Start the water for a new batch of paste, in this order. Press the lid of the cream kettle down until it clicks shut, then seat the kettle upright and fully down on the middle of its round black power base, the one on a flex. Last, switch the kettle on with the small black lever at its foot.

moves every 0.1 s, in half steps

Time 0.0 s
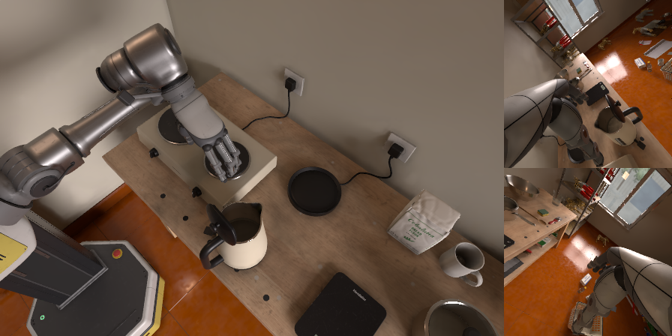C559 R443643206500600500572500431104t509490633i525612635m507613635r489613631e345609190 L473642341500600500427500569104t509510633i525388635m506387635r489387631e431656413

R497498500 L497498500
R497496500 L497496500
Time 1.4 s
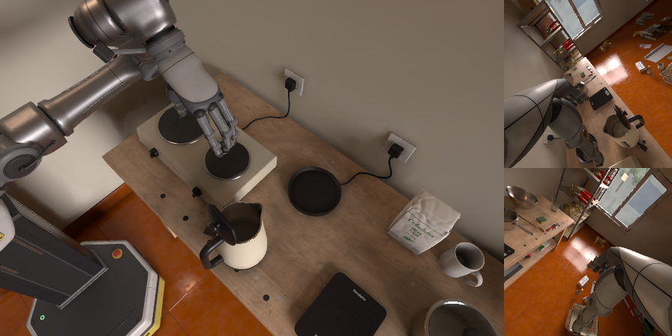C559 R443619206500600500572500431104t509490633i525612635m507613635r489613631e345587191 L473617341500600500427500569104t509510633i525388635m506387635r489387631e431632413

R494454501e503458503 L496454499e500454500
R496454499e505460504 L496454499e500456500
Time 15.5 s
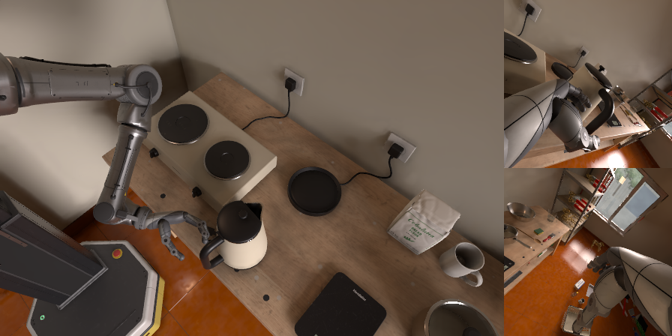C559 R443576206500600500572500431104t509490633i525612635m507613635r489613631e345542190 L456712314559524423422496438058t513487634i525412635m506412635r489411631e421646400

L519506469501494493500
L529510454500494490500e506536454
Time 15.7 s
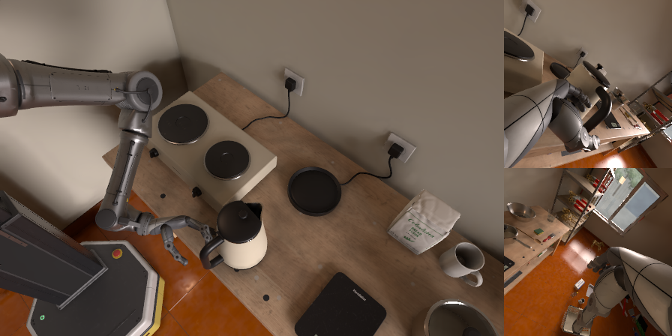C559 R443576206500600500572500431104t509490633i525612635m507613635r489613631e345542190 L458712311561523424423498437058t513487634i525412635m506412635r489411631e421649397

L534512445499498489500e510536449
L530512440494510488500e512526456
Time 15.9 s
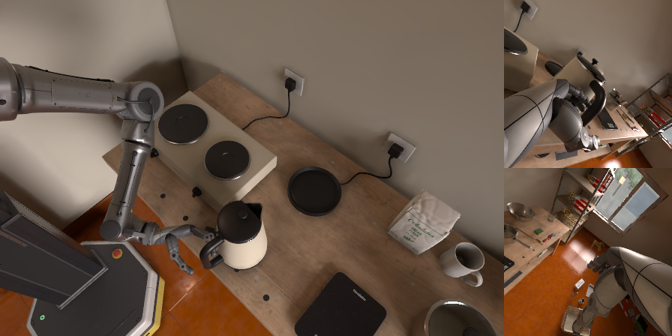C559 R443576206500600500572500431104t509490633i525612635m507613635r489613631e345542190 L463714304563519424423501436058t513487634i525412635m506412635r489411631e422653392

L522510444493524489500e515512468
L513506459495534491500e518494484
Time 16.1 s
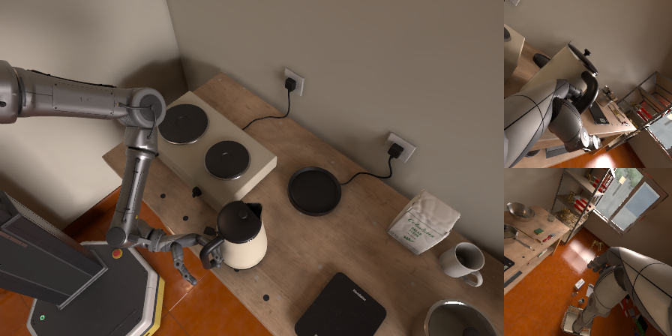C559 R444576206500600500572500431104t509490633i525612635m507613635r489613631e345542190 L465715299558515420419502442058t513487634i525412635m506412635r489411631e423654389

L506504474496536492500e519484495
L502500481498538490500e520480501
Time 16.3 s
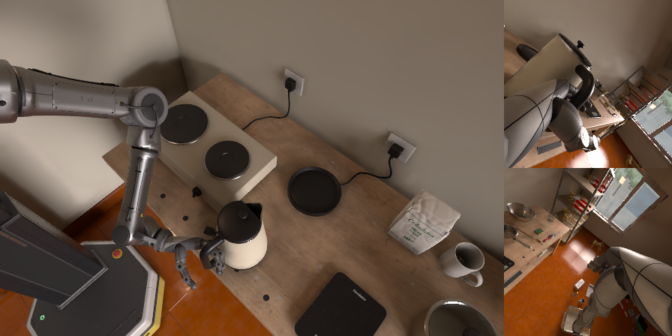C559 R443576206500600500572500431104t509490633i525612635m507613635r489613631e345542190 L466715295547512413412504453058t513487634i525412635m506411635r489411631e425653388

L500500484499538492500e520480501
L499498489500536490500e520480501
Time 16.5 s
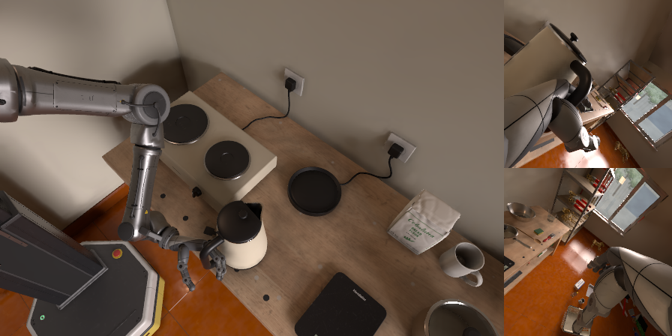C559 R443576206500600500572500431104t509490633i525612635m507613635r489613631e345542190 L465716293532510406405508469058t513487634i525412635m506411635r489411631e427651388

L497496488502536488500
L496496492502530491500
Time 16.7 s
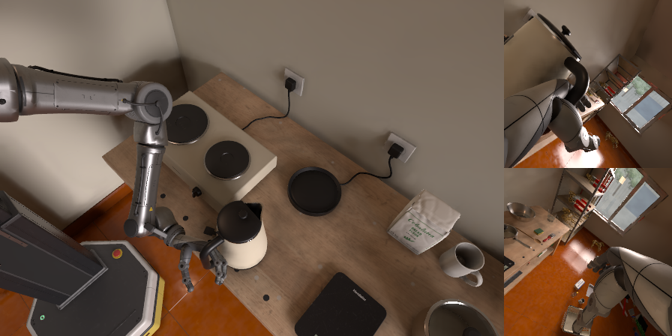C559 R443576206500600500572500431104t509490633i525612635m507613635r489613631e345542190 L465715291520510403403512481058t513487634i525412635m506411635r489411631e429649388

L497496495502522494500
L495498496501514496500
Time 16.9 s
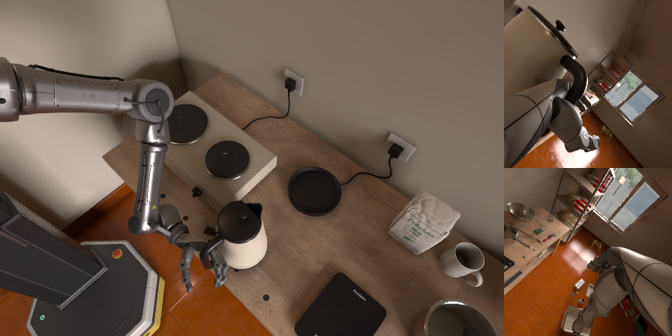C559 R444576206500600500572500431104t509490633i525612635m507613635r489613631e345542190 L465715291515510402402513487058t513487634i525412635m506411635r489411631e430648388

hold
hold
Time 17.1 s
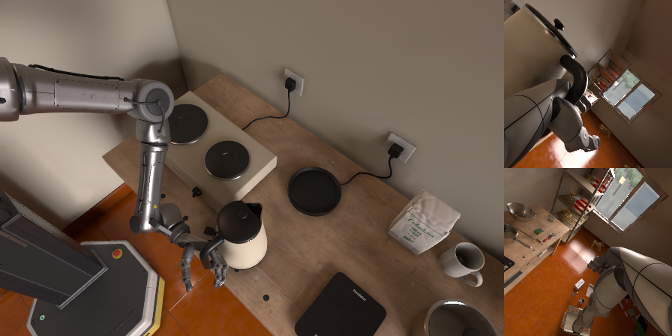C559 R443576206500600500572500431104t509490633i525612635m507613635r489613631e345542190 L464715291512510401402514489058t513487634i525412635m506411635r489411631e430647388

hold
Lt500497501i500496500m500499500
Lt503481502i501482499m500487502r500496501
